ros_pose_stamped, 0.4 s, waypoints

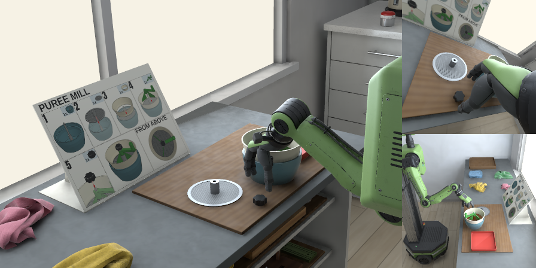R 528 -269 80, 2 4 -100, 88 -47 0, 76, tips 15 1 125, 23 92 126, 6 93 125, -10 40 66. Base. Camera -189 808 764, 59 -70 -40, -78 -62 -5
pose: {position: {x: 0.5278, y: -0.2690, z: 0.0803}, orientation: {x: -0.857, y: -0.515, z: -0.017, w: 0.012}}
gripper: {position: 0.0762}
thumb: {thumb_x: 0.0150, thumb_y: 0.0014, thumb_z: 0.1249}
index: {index_x: 0.0232, index_y: 0.0918, index_z: 0.1260}
middle: {middle_x: 0.0060, middle_y: 0.0934, middle_z: 0.1254}
ring: {ring_x: -0.0098, ring_y: 0.0399, ring_z: 0.0657}
base: {forward: 0.0000, left: 0.0000, turn_left: 0.000}

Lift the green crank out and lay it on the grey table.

pose: {position: {x: 0.5381, y: -0.3181, z: 0.1538}, orientation: {x: -0.905, y: -0.425, z: -0.012, w: 0.008}}
gripper: {position: 0.0433}
thumb: {thumb_x: 0.0149, thumb_y: 0.0194, thumb_z: 0.1243}
index: {index_x: 0.0236, index_y: 0.0772, index_z: 0.1256}
middle: {middle_x: 0.0060, middle_y: 0.0741, middle_z: 0.1255}
ring: {ring_x: -0.0098, ring_y: 0.0399, ring_z: 0.0658}
